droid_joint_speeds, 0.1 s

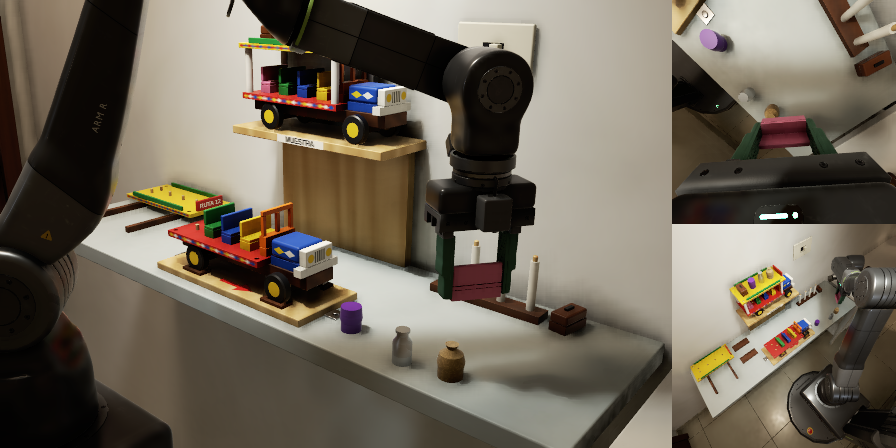R joints 41 33 77 0 70 -95, 403 -390 911, 0 -1 -100, 80 -59 0, 60. Torso joints 334. Base. Camera -253 -732 1222, 73 61 -32, 64 -77 1

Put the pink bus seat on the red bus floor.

[-0.35, -0.41, 0.36, 0.07, 0.05, 1.50, 0.55, 0.000, 0.000, 0.000, 0.00]
